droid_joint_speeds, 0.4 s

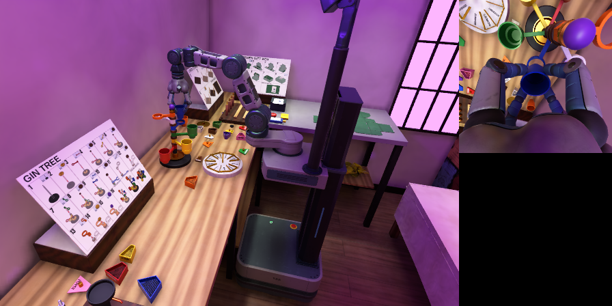R joints -13 17 22 72 0 86 16, 641 5 265, 0 0 -100, 94 -35 0, 47, tips 0 -33 156, 33 0 156, 0 33 157, -33 0 156. Torso joints 592. Base. Camera 102 1253 802, 18 -84 -51, -97 -23 4

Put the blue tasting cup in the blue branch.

[0.00, -0.01, 0.02, -0.02, 0.02, 0.01, -0.01, 0.80, 0.000, 0.000, 0.000, 0.000, 0.000, 0.000, 0.000, 0.000, 0.000, 0.000, 0.000, 0.000, 0.000, 0.000, 0.000, 0.000]
